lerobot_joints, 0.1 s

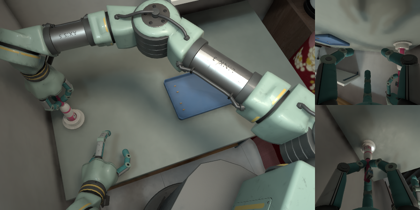R joints 93 14 -99 59 -116 101 19, 625 -101 982, 1 0 -100, -100 9 -1, 6, tips 0 -10 145, 10 6 145, -8 6 145. L joints 18 7 -31 123 70 -96 -38, 429 -72 928, 33 -76 -56, 55 64 -54, 74, tips 0 45 146, 39 -23 147, -39 -22 147. Torso joints 407. Camera 238 26 1616, 19 -38 -91, -86 -52 4
{"right_j1.pos": 92.6, "right_j2.pos": 13.8, "right_j3.pos": -98.5, "right_j4.pos": 59.0, "right_j5.pos": -115.6, "right_j6.pos": 101.3, "right_j7.pos": 18.6, "right_grip.pos": 4, "right_thumb_x.pos": 0.0, "right_thumb_y.pos": -10.4, "right_thumb_z.pos": 145.3, "right_index_x.pos": 10.1, "right_index_y.pos": 6.4, "right_index_z.pos": 144.9, "right_middle_x.pos": -8.2, "right_middle_y.pos": 6.1, "right_middle_z.pos": 145.2, "left_j1.pos": 17.7, "left_j2.pos": 7.4, "left_j3.pos": -30.5, "left_j4.pos": 123.1, "left_j5.pos": 69.7, "left_j6.pos": -96.0, "left_j7.pos": -38.0, "left_grip.pos": 52, "left_thumb_x.pos": 0.0, "left_thumb_y.pos": 45.2, "left_thumb_z.pos": 146.5, "left_index_x.pos": 39.0, "left_index_y.pos": -22.7, "left_index_z.pos": 146.7, "left_middle_x.pos": -38.9, "left_middle_y.pos": -22.2, "left_middle_z.pos": 146.6, "t1.pos": 407.3}

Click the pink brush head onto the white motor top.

{"right_j1.pos": 91.3, "right_j2.pos": 13.6, "right_j3.pos": -98.7, "right_j4.pos": 58.4, "right_j5.pos": -115.8, "right_j6.pos": 100.3, "right_j7.pos": 18.7, "right_grip.pos": 19, "right_thumb_x.pos": 0.0, "right_thumb_y.pos": 15.1, "right_thumb_z.pos": 127.5, "right_index_x.pos": -20.3, "right_index_y.pos": -11.7, "right_index_z.pos": 118.5, "right_middle_x.pos": 22.1, "right_middle_y.pos": -13.4, "right_middle_z.pos": 117.7, "left_j1.pos": 17.9, "left_j2.pos": 7.3, "left_j3.pos": -30.5, "left_j4.pos": 122.8, "left_j5.pos": 69.8, "left_j6.pos": -95.9, "left_j7.pos": -38.1, "left_grip.pos": 52, "left_thumb_x.pos": 0.0, "left_thumb_y.pos": 45.0, "left_thumb_z.pos": 146.5, "left_index_x.pos": 38.8, "left_index_y.pos": -22.9, "left_index_z.pos": 146.7, "left_middle_x.pos": -38.7, "left_middle_y.pos": -22.0, "left_middle_z.pos": 146.2, "t1.pos": 407.0}
